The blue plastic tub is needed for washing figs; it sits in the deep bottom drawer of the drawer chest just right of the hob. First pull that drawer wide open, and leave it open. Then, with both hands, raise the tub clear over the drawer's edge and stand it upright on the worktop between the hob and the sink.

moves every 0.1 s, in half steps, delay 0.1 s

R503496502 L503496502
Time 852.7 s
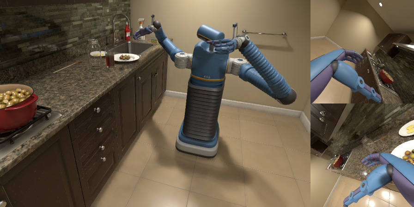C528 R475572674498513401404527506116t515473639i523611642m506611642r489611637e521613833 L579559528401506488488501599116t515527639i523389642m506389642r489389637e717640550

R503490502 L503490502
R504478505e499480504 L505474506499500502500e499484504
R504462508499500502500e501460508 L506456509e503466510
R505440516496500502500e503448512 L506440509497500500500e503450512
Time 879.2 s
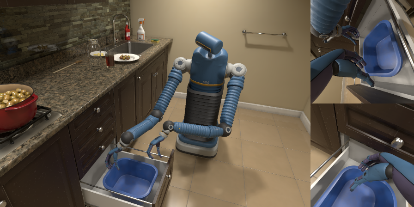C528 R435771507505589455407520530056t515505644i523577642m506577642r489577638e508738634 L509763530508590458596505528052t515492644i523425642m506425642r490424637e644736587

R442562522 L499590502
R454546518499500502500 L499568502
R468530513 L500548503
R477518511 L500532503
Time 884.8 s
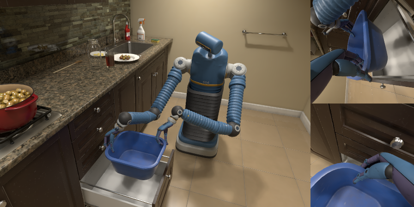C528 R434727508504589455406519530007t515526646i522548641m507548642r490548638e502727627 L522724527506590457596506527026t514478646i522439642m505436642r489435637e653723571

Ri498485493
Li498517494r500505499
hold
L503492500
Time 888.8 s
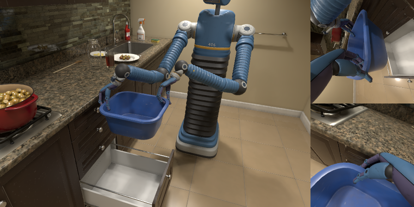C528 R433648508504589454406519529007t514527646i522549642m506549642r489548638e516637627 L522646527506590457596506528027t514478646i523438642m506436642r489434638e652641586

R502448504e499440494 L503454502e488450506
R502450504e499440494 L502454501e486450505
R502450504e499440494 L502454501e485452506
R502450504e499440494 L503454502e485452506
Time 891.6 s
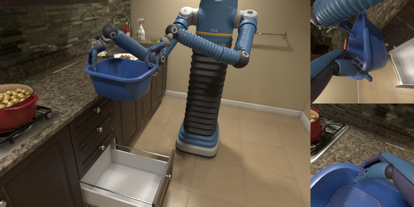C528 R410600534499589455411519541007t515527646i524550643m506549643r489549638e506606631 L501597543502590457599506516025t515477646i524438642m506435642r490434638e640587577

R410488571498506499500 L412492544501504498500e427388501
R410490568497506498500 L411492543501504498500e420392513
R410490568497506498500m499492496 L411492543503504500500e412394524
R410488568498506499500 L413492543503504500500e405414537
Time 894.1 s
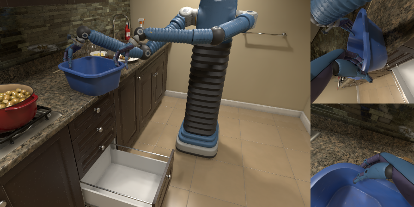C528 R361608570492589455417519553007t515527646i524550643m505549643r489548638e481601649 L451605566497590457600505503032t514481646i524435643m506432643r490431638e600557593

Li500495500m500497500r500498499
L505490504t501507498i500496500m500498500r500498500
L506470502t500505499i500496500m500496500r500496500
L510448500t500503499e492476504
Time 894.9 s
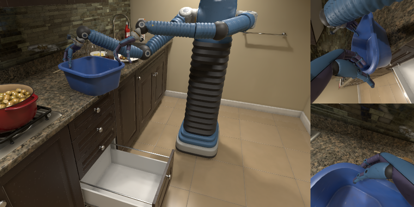C528 R361608570492589455417519552007t515527646i524550643m505549643r489548638e481601649 L456593564497590457600505504056t515494644i524423642m506423643r490422637e605546588

R491494506 L598478468e577498450
R477496511 L600486469e582502454
R460496517 L600488469e584504458
R447494518 L597482470e580500462
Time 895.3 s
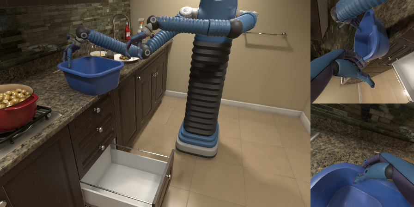C528 R359608571492589455417519552007t515527646i524549643m505548642r489548638e480599649 L474587558497590457600505504056t515494644i524423642m506423643r490422637e623543576

R440496520 L597486470e582504466
R439494522 L591488471e576504472
R439494522 L560488480
R439496522 L525496493
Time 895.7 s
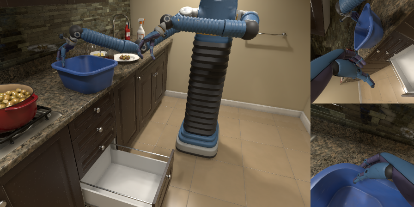C528 R347608575493589455417520552007t514527646i524549643m505549643r489549638e472589651 L494584551497590457600505504056t515494644i524423642m506423643r490422637e642542567

R442494522t501528495i497488495m500494498r501493497
R447494521
R460494517
R472494514
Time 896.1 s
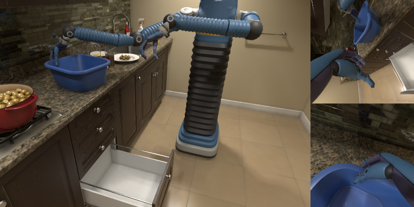C528 R334608578493589455417520552008t514526645i524550643m505549643r489549638e464574654 L497584550497590457600505504056t515494644i524423642m506423643r490422637e645542566

R488494509 L506496502
R500494507
hold
hold
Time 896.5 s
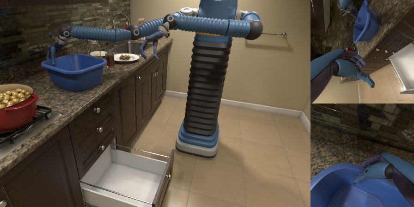C528 R329608579493589455417519552009t514526645i524550643m505549643r489550638e460565655 L497584550497590457600505504056t515494644i524423642m506423643r490422637e645542566

L502496501
R510498507t501515500i498494498m500497499r500496498
Rt500499500i500499500m500499500r500499500
Ri500501500m500501500r500501500
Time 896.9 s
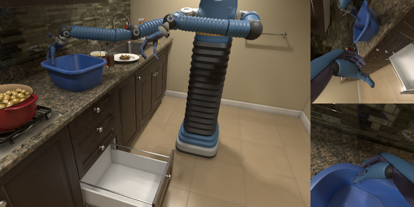C528 R329608580492589455417519552009t515526646i523550643m505549643r489550638e460565656 L497584550497590457600505504056t515494644i524423642m506423643r490422637e645542566

hold
R509498504498500499500t499501500i500501500m500501500r500502500
Ri500501500m500502500
Rt500497500i500505500m500506500r500505500
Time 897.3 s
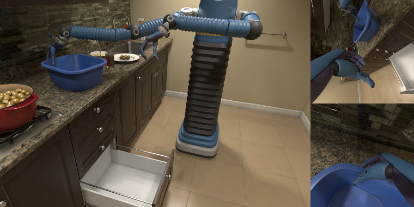C528 R329608579493589455417520552015t514521645i524552643m505551643r489551638e460564656 L497584550497590457600505504056t515494644i524423642m506423643r490422637e645542566

Rt501492499i500511499m500512499r500510499
Rt501487499i499515499m500514499
Rt501485498i499514499m500514499r500510499
Rt500491499i500510500m500510500r500512500
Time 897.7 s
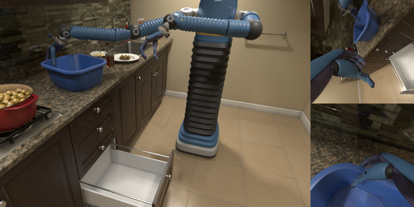C528 R328609580493589454417521552038t515512644i523564642m505564642r489561637e460564656 L497584550497590457600505504056t515494644i524423642m506423643r490422637e645542566

Rt500497499i500505500r500511500
R512478507t500498500i500505500m500505500r500509500
R512452507t500496499i500506500m500506500r500507500
R522426501t500496500
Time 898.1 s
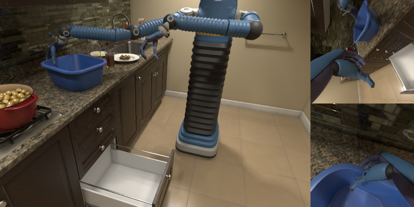C528 R329606580494589454417521552053t515505644i523573642m506573642r489574637e460564656 L497584550497590457600505504056t515494644i524423642m506423643r490422637e645542566

R536410495t500499500
R560420482499500502500t500501500
R585446469494500501500t500503500
R603474462493500502500
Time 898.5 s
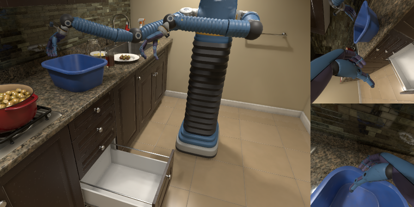C528 R337591576493588453417520552059t515504643i523577642m506578642r489578637e464570652 L497584550497590457600505504056t515494644i524423642m506423643r490422637e645542566

R607486460493500502500
R607490460493500500500
R607490460493500500500
R607488460494500501500
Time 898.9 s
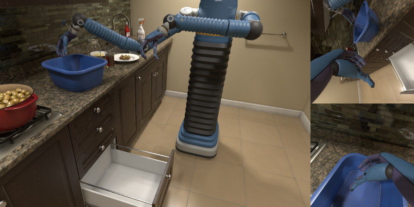C528 R359588567491585448417522551056t515506644i523577642m506577642r489578637e476589646 L497584550497590457600505504056t515494644i524423642m506423643r490422637e645542566

R608488458494498501500
R608488458494498501500
R608490458494500501500
R608488458493500502500
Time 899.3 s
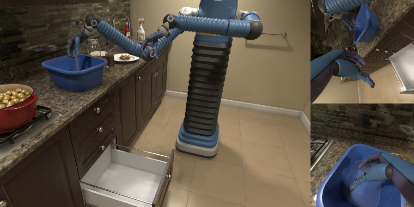C528 R381587558490583445416523550056t515506644i523577642m506577642r489578637e489601640 L497584550497590457600505504056t515494644i524423642m506423643r490422637e645542566

R605488459493500502500e554534480
R605488459494500501500
R607488460494498501500
R607488460493498500500
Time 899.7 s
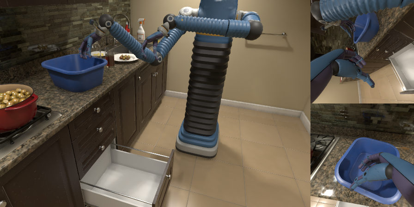C528 R402585548489580441416524549056t515506644i523577642m506577642r489578637e502609636 L497584550497590457600505504056t515494644i524423642m506423643r490422637e645542567

R605488459493500502500
R584490468496500502500
R544494485
hold
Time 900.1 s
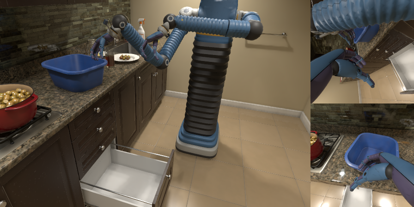C528 R421583540487577438416525548056t515506644i523577642m506577642r489578637e515614631 L497584550497590457600505504056t515494644i524423642m506423643r490422637e645542567

hold
hold
hold
hold
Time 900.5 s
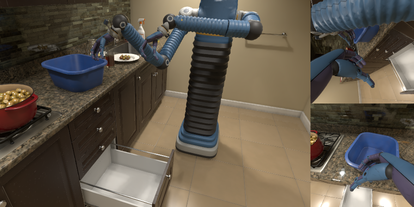C528 R421584540488577438416525547056t515506644i523577642m506577642r489578637e515614631 L496584550498590457600504504056t515494644i524423642m506423643r490422637e644542567

R506494502
R508494503
hold
hold
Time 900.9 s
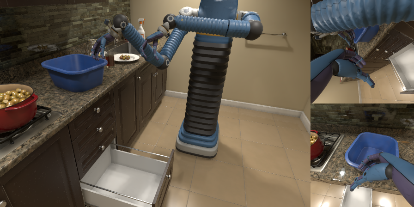C528 R421583540488577438416525547056t515506644i523577642m506577642r489578637e516614631 L497584550497590457600505504056t515494644i524423642m506423643r490422637e645542567

hold
hold
hold
hold
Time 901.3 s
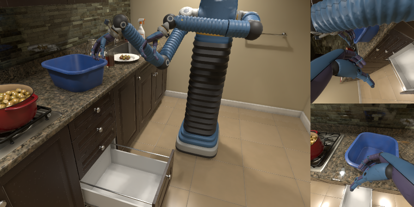C528 R421583540488577438416525547056t515506644i523577642m506577642r489578637e516614631 L497584550497590457600505504056t515494644i524423642m506423643r490422637e644542567

hold
hold
hold
hold
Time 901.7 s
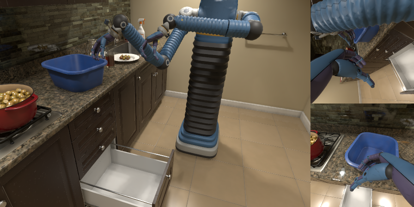C528 R421583540488577438416525547056t515506644i523577642m506577642r489578637e516614631 L497584550497590457600505504056t515494644i524423642m506423643r490422637e644542567

done
